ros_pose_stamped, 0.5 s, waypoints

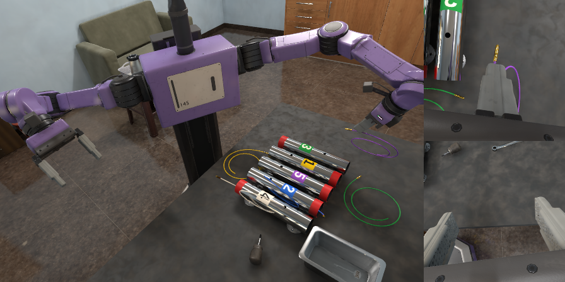R 410 -393 309, 58 40 -71, 57 -82 0, 94. L 468 441 157, -45 -20 -87, -41 91 0, 0. Base. Camera 959 -167 737, -74 17 -65, 33 94 -13
right_pose: {position: {x: 0.4102, y: -0.3928, z: 0.3087}, orientation: {x: -0.880, y: -0.278, z: -0.367, w: 0.114}}
right_gripper: {position: 0.0940}
left_pose: {position: {x: 0.4675, y: 0.4409, z: 0.1569}, orientation: {x: 0.200, y: -0.946, z: 0.055, w: 0.251}}
left_gripper: {position: 0.0000}
base: {forward: 0.0000, left: 0.0000, turn_left: 0.000}

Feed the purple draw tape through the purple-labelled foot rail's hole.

right_pose: {position: {x: 0.4102, y: -0.3931, z: 0.3085}, orientation: {x: -0.880, y: -0.278, z: -0.367, w: 0.113}}
left_pose: {position: {x: 0.4645, y: 0.4392, z: 0.2722}, orientation: {x: 0.205, y: -0.965, z: 0.034, w: 0.162}}
